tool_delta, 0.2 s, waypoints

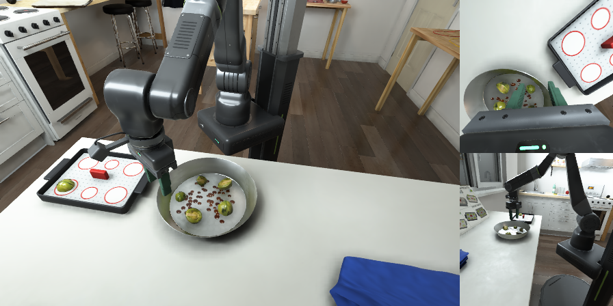R -153 405 349, 0 100 0, -72 0 69, 47. Camera 1280, 2 66 75, 100 -3 0

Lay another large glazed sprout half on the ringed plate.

R432410505501500499500
